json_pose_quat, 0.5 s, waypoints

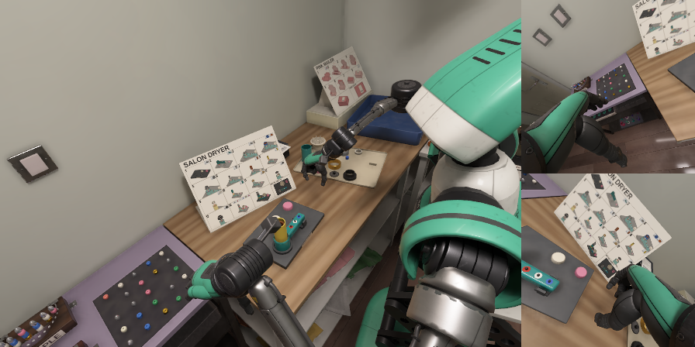R 487 -133 150, 0 0 -100, 99 -13 0, 34, tips 15 11 125, 15 77 125, 6 44 74, -10 40 66, -21 39 60. L 446 429 278, 0 0 -100, -100 0 0, 96, tips 15 12 123, 21 -106 124, 4 -106 125, -13 -107 122, -28 -104 102. Base. Camera 164 602 799, 49 -64 -59, -84 -52 -15
{"right": {"position": [0.487, -0.133, 0.150], "rotation": [0.001, -0.751, -0.660, 0.001], "gripper": 0.034, "thumb": [0.015, 0.011, 0.125], "index": [0.015, 0.077, 0.125], "middle": [0.006, 0.044, 0.074], "ring": [-0.010, 0.040, 0.066], "little": [-0.021, 0.039, 0.060]}, "left": {"position": [0.446, 0.429, 0.278], "rotation": [0.001, 0.707, -0.707, 0.000], "gripper": 0.096, "thumb": [0.015, 0.012, 0.123], "index": [0.021, -0.106, 0.124], "middle": [0.004, -0.106, 0.125], "ring": [-0.013, -0.107, 0.122], "little": [-0.028, -0.104, 0.102]}, "base": [0.000, 0.000, 0.000]}

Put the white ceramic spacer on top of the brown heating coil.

{"right": {"position": [0.474, -0.256, 0.137], "rotation": [0.000, -0.772, -0.635, 0.000], "gripper": 0.031, "thumb": [0.015, 0.013, 0.125], "index": [0.015, 0.077, 0.124], "middle": [0.006, 0.044, 0.075], "ring": [-0.010, 0.040, 0.065], "little": [-0.020, 0.039, 0.060]}, "left": {"position": [0.445, 0.429, 0.278], "rotation": [0.000, 0.707, -0.707, 0.000]}}
